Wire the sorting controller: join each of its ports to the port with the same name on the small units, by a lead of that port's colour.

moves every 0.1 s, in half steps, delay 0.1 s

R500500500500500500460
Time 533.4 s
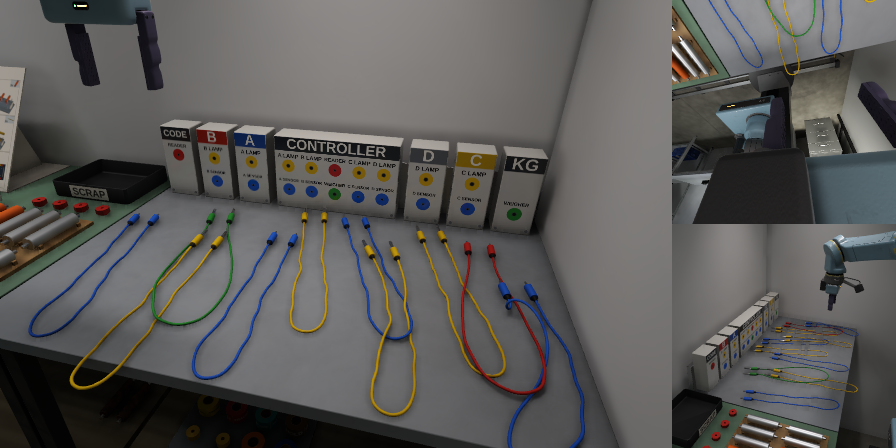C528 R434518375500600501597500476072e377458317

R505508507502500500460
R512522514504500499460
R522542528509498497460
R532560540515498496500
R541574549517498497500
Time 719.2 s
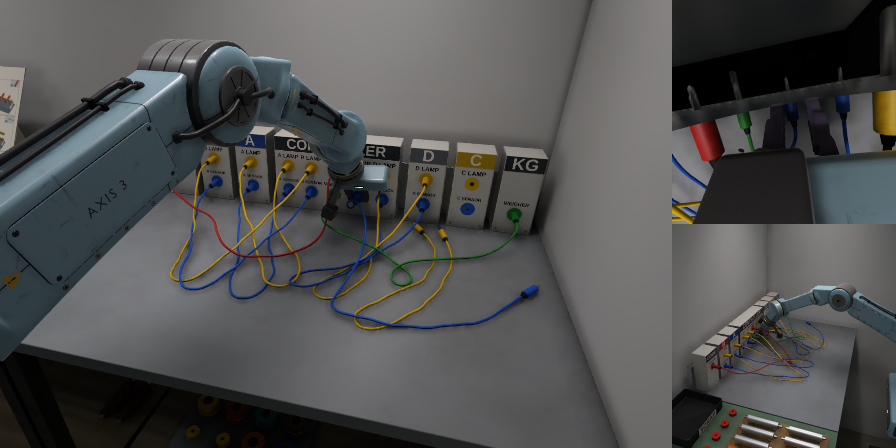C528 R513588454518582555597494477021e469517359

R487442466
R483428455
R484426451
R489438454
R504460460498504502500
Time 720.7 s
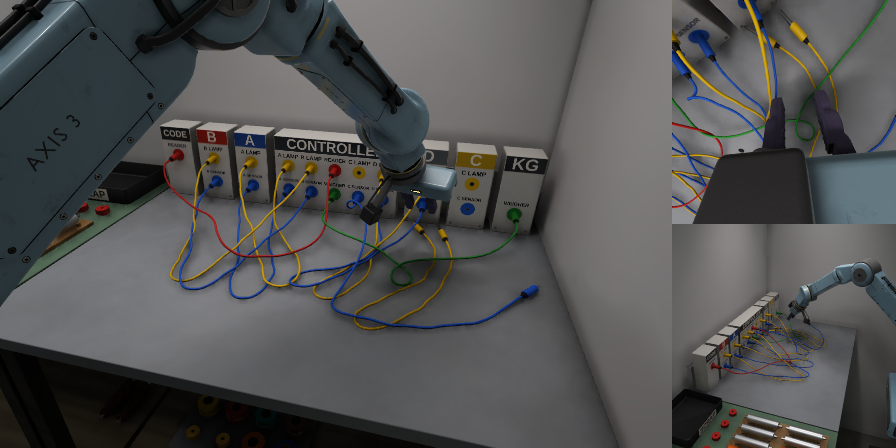C528 R540575415531583546584499446030e477493338

R580520432497524504500
R578518433499526504500
R575520435499524504500
R573520437499522504500
R568516442499522504500
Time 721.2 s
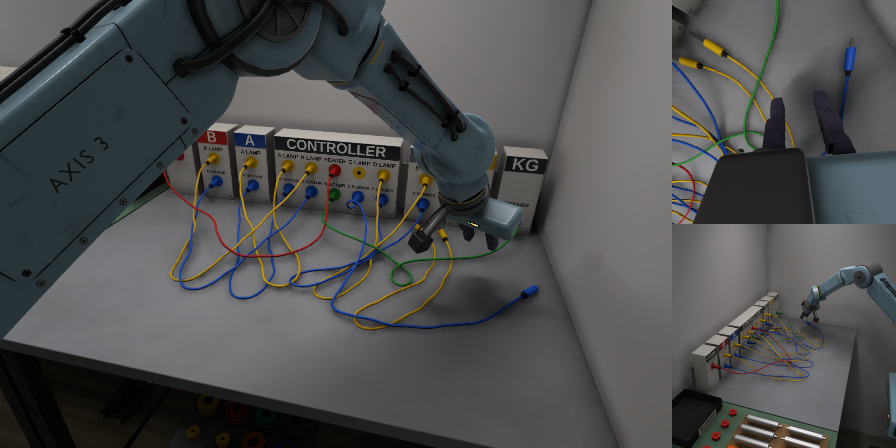C528 R561581397537585537569501428030e487498334

R551512458500516502500
R531508473500510500500
R514504486
hold
hold
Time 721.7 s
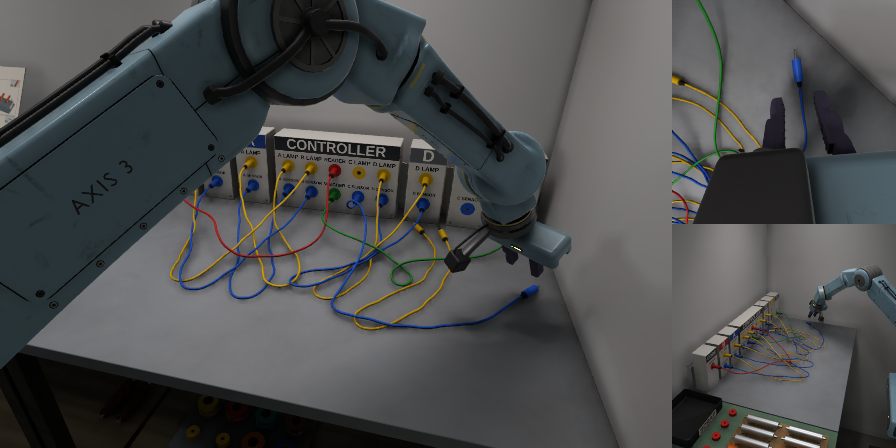C528 R573583387540586532560502420030e493502332

R500500500
R502502500
R507514505498502500500
R513530508
R518546515498502500500
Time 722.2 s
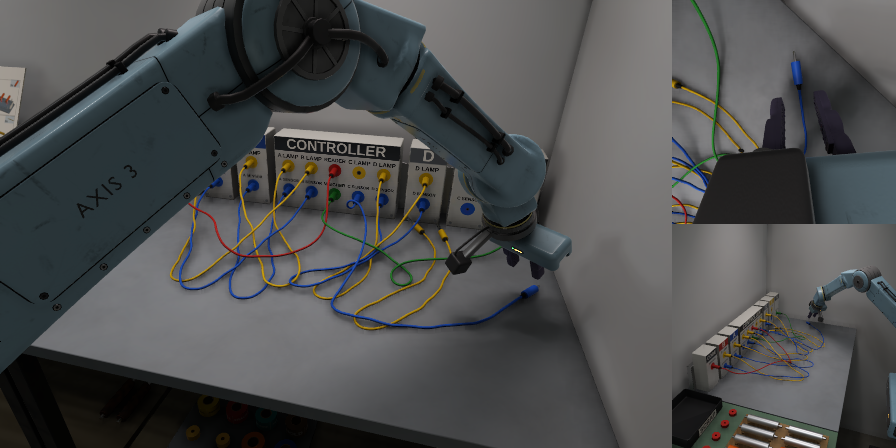C528 R574586388540586531559501419030e493503333

R522550514500504500500
R518544515
R515532508
R511522506
R509518506
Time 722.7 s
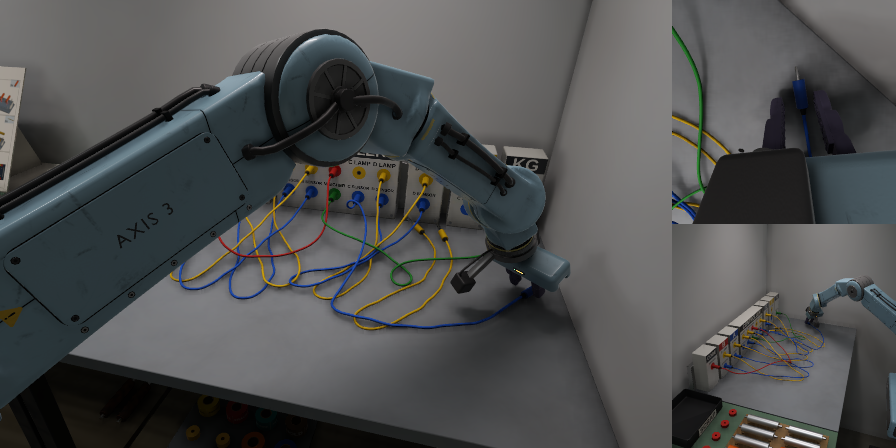C528 R579596391541586530558501418030e497515337

R503512505
hold
hold
R500500500498500500470
hold
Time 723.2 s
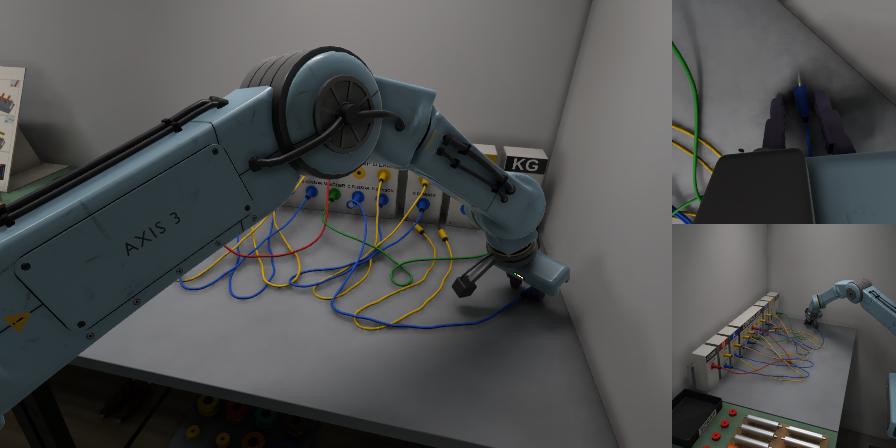C528 R580598392541586530558501418029e498518337

hold
R500500498
hold
hold
hold
